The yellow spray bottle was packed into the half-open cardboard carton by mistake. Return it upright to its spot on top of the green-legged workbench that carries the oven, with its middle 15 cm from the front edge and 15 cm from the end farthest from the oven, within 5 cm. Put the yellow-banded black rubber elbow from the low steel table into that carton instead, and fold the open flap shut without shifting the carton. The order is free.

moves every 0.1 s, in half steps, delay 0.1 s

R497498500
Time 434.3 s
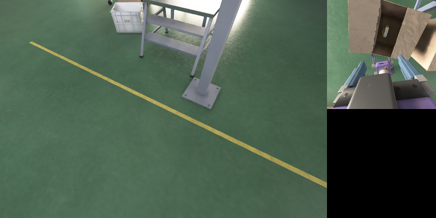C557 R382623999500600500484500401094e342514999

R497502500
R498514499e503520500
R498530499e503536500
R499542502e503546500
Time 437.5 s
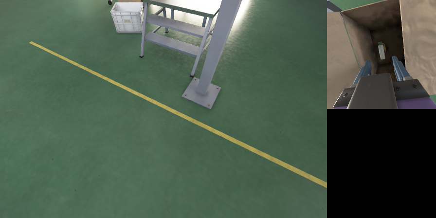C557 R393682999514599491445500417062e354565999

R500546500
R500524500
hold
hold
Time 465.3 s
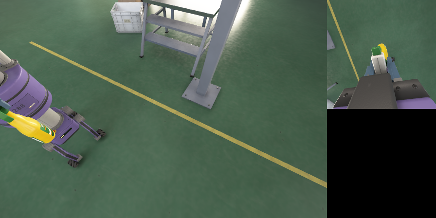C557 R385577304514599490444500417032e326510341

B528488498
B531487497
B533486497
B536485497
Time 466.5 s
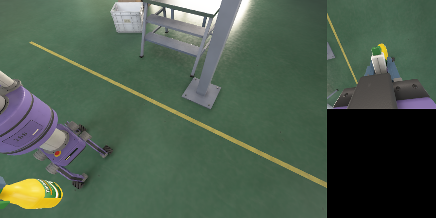C557 R410577255514599490442500419032e352510296

B556476495
B558475495
B560474495
B561474495
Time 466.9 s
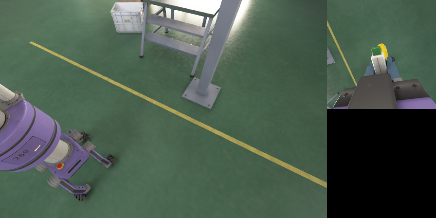C557 R424577227514599490440500420032e369510265

B563473495
B563473494
B564472494
B566472494
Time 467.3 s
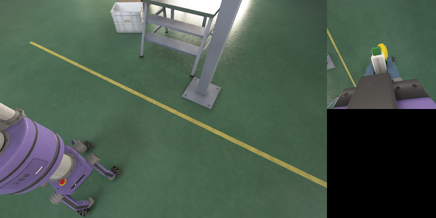C557 R438577198513598489439500421032e383510237

B567472494
B568471494
B568470494
B569470494
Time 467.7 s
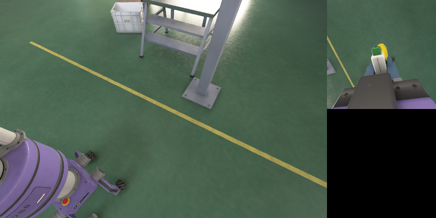C557 R452577168513599489437500422032e398510207

B570470494
B570470494
B569471494
B569471494
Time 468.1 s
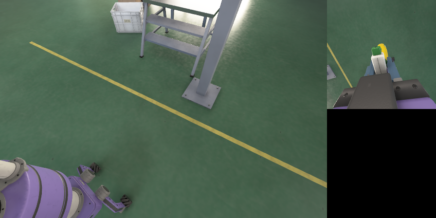C557 R464577139513599489436500423032e409510184

B569471494
B568471494
B568471494
B568471494
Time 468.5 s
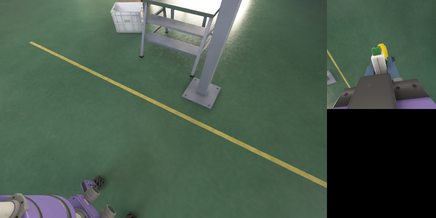C557 R477577108513599489435500424032e423510153

B567471494
B566471494
B565472495
B564473495
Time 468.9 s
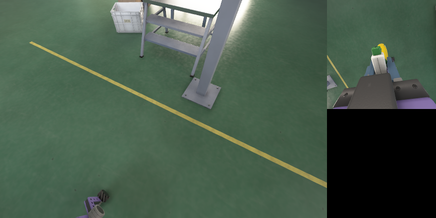C557 R490577073513598488433500426032e439510116

B562473494
B562474494
B560475495
B558475495
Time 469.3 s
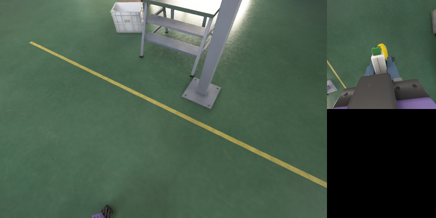C557 R502577043512599488432500427032e451510087

B556476495
B554477495
B552477496
B551478496
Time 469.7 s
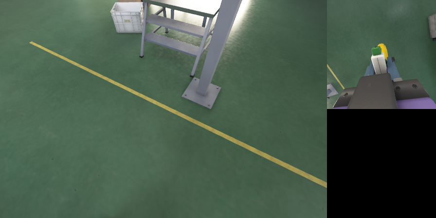C557 R510577020512599488431500428032e458510068

B548479496
B546481496
B543482496
B541483496
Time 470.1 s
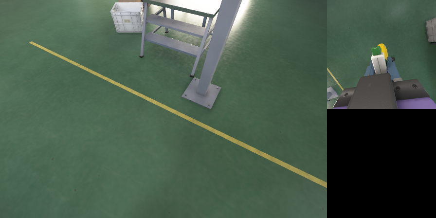C557 R518577000512599488430500429032e468510041

B539483497
B535485497
B533486497
B531487497
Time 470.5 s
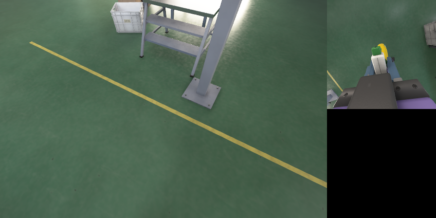C557 R524577000512599488429500429032e475510024

B527488498
B524490498
B522491498
B519492498
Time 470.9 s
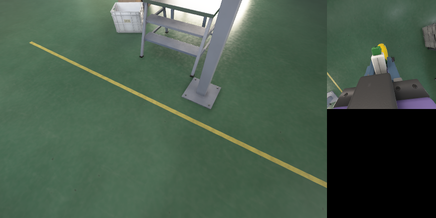C557 R528577000512598488429500430032e479510012

B516493498
B513494499
B510496499
B507497499
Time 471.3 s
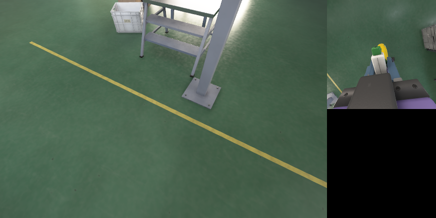C557 R530577000512599488428500430032e480510007

hold
B501499500
B502499500
B506499500
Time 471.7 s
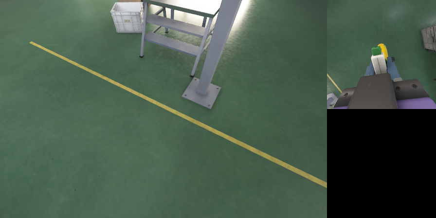C557 R530577000512598487428500430032e481510005

B509498500
B512496499
B515495499
B518494499
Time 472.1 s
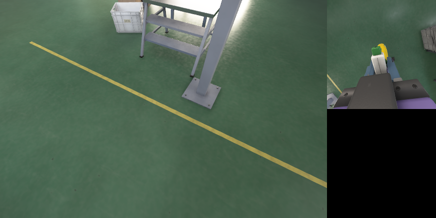C557 R533577000512599487428500430032e483510001

B522493498
B525492498
B527492498
B530491497
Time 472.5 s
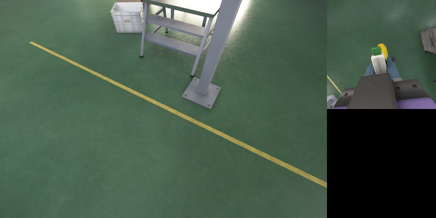C557 R537577000512599487428500431032e488510000

B533490497
B536489497
B539488497
B542487497
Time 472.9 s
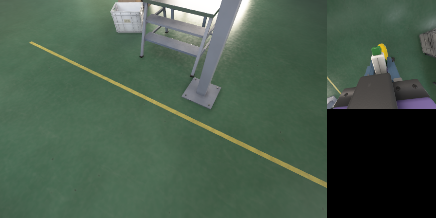C557 R543577000512599487427500431032e495510000

B544486497
B547485496
B549485496
B551484496
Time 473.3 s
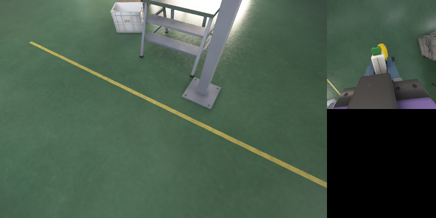C557 R550577000512598487427500432032e501510000

B553483496
B555483496
B557482496
B560481495
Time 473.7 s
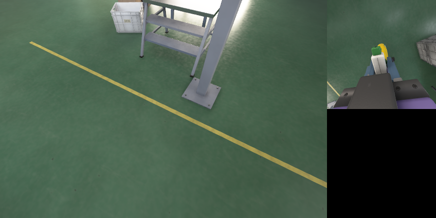C557 R559578000511599487426500433032e511510000

B561481495
B562481495
B564480495
B565479495
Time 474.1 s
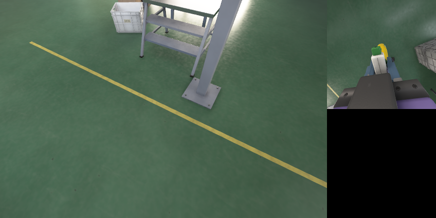C557 R570577000511598487425500434032e524510000

B567479495
B568479495
B569478494
B570478494
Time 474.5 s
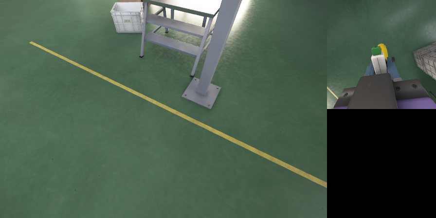C557 R579577000511599487424500435032e533510000

B571478495
B570478495
B571477494
B571477494
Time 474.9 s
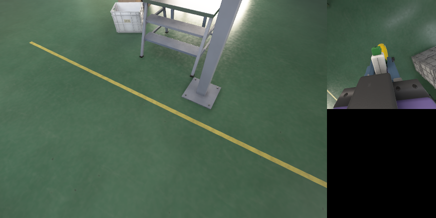C557 R591577000511599486423500437032e547510000

B572477494
B572478494
B572478495
B572478495
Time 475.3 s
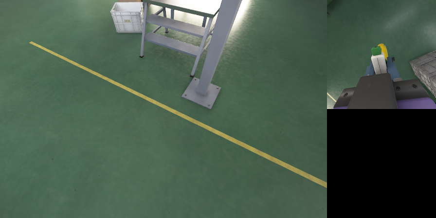C557 R601577000510598486421500438032e558510000

B571478494
B571477494
B569478495
B569478495
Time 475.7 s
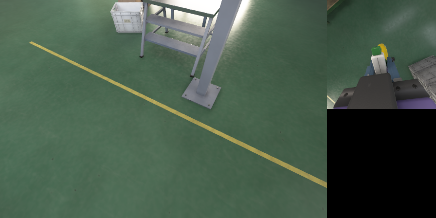C557 R611577000510599486420500440032e569510000

B568479494
B566479494
B566479495
B564480495
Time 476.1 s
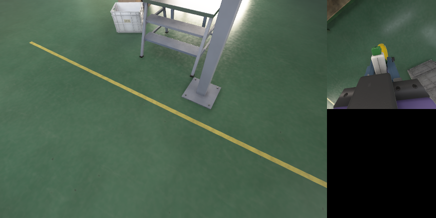C557 R618577000510598486419500441032e576510000

B563480495
B562481495
B560481496
B558482496
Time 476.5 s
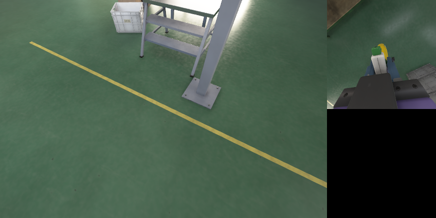C557 R625577000510598486419500442032e584510000

B556482495
B554483495
B552484496
B550485496
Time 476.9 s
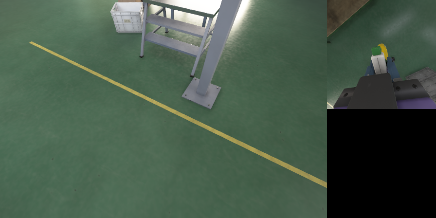C557 R631577000510599486418500443032e591510000

B547485496
B545486497
B543487497
B539488497
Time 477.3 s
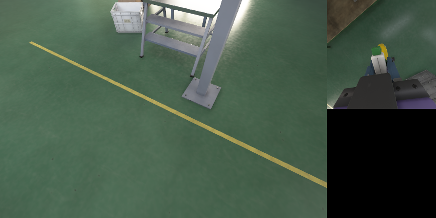C557 R637577000509599486417500444032e598510000

B536488497
B534489497
B532490498
B528491498
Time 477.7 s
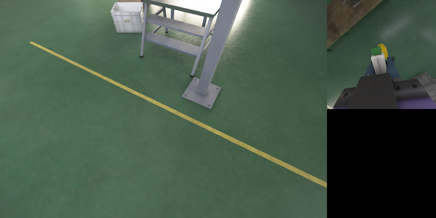C557 R641577000509599486417500445032e602510000

B525492498
B523493498
B519494498
B516495499
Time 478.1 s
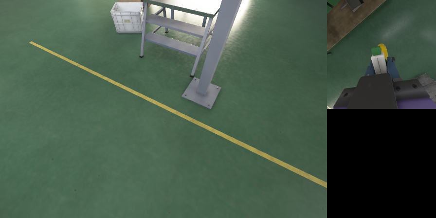C557 R643577000509599486416500445032e604510000

B513496499
B510497499
B507498500
B504499500
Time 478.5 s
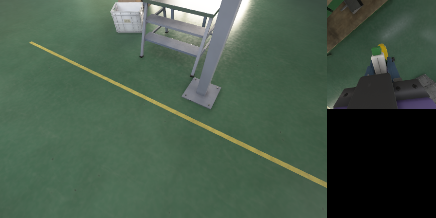C557 R644577000509599486416500446032e605510000

hold
hold
hold
B501499500
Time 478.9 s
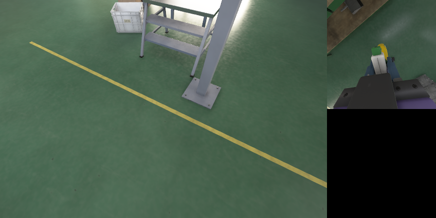C557 R644577000509599485416500446032e606510000

B503496501
B506492502
B509489503
B511486504
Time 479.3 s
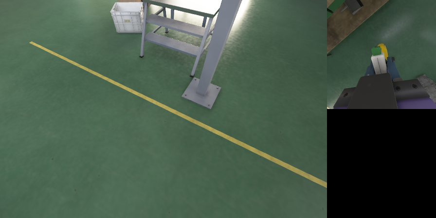C557 R645577000509598485416500445032e605510000

B513483504
B516480505
B519477506
B521474507
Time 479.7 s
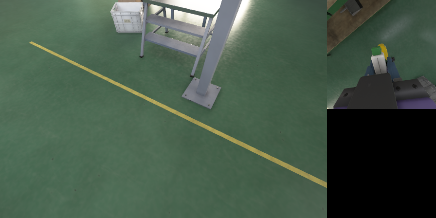C557 R643577000509598485417500444032e603510000

B523471507
B525468508
B527466509
B530463510
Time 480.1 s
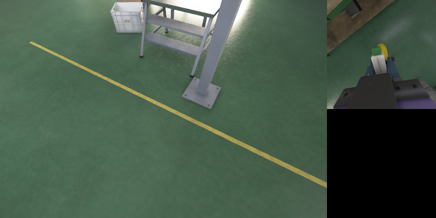C557 R641577000510599486418500442032e599510000

B532461510
B533459511
B535457511
B537454512
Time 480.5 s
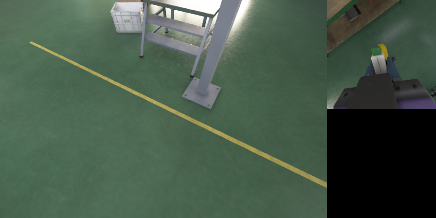C557 R639577000510599486420500440032e596510000

B538452512
B540450513
B541449513
B542448513
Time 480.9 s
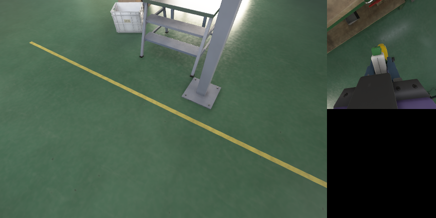C557 R638577000511599487423500436032e592510000

B544447514
B544446515
B545444515
B546443514
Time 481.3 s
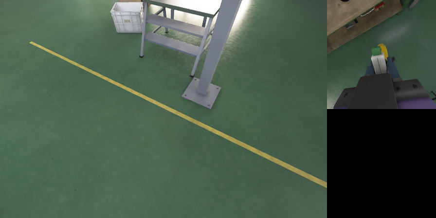C557 R637577000511599487425500434032e590510000

B547443514
B547443515
B547442515
B547442515
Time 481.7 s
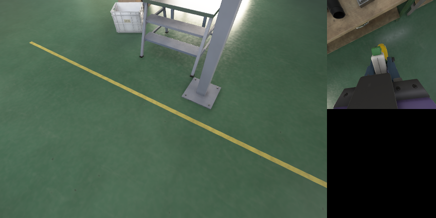C557 R638577000512599488428500430032e588510000

B546442515
B546443515
B546443515
B546444515
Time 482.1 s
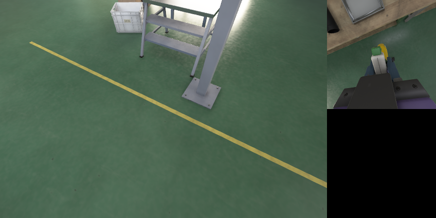C557 R639577000512599488432500427032e587510000

B545445515
B545445514
B543446513
B542448513
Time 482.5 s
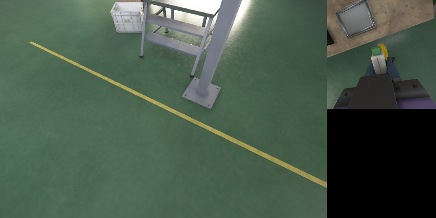C557 R643577000513599489435500424032e589510000

B541449514
B540451513
B539453512
B537454512
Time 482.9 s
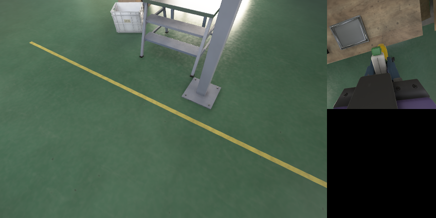C557 R646577000513599489438500421032e590510000

B535456511
B533459510
B531461510
B529464510
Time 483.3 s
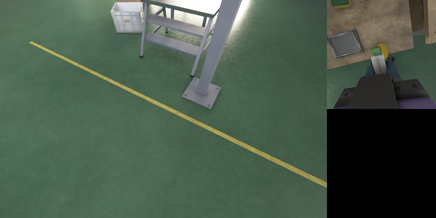C557 R650577000514599490441500419032e593510000

B528466509
B525469508
B523471508
B521474507
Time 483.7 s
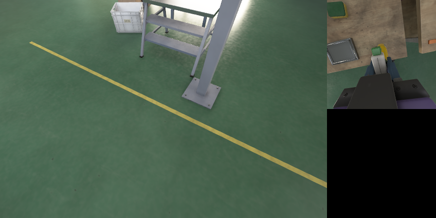C557 R653577000514599490443500418032e595510000

B518477506
B516480505
B513484504
B511487503
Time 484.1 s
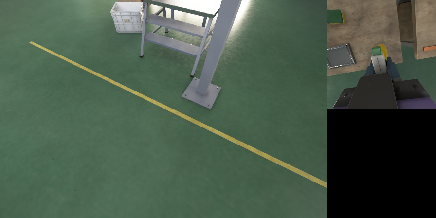C557 R656577000514599490445500417032e597510000

B508489503
B506492502
B503496501
hold
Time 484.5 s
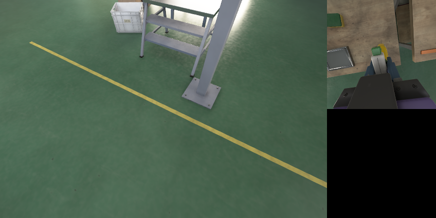C557 R657577000514599491446500416032e598510000

hold
hold
hold
hold
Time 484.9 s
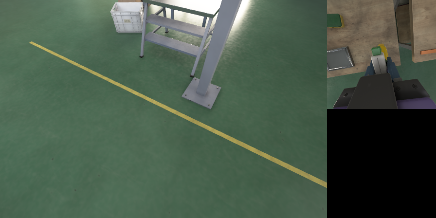C557 R657577000514599490446500416032e598510000

R507502520
R518510539
R517520541500498500500
R510528530
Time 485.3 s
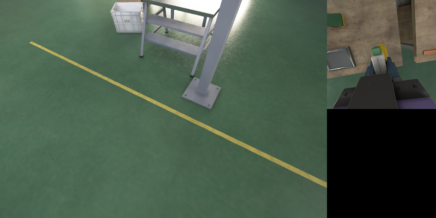C557 R660579000515598490446500416032e599510000

R504536518
R500534507
R497528500
R496518499
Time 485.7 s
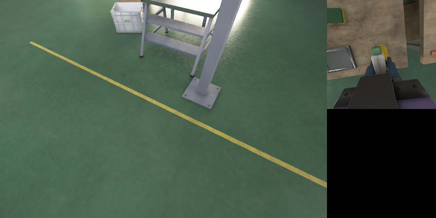C557 R662589000515598490446500416032e601513000

R494510501
R496506499
hold
hold
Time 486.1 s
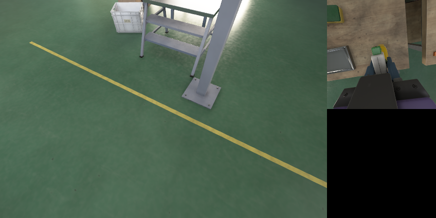C557 R662591000515598490446500416032e601513000

R497494500
hold
hold
hold
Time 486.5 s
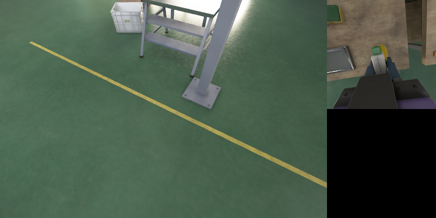C557 R662591000515598490446500416032e602514000

R497498500500500500540
hold
hold
hold
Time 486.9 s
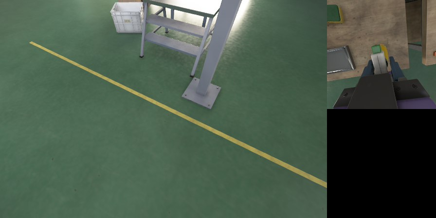C557 R662592000515598490446500416055e602514000

hold
hold
hold
hold
R496488499
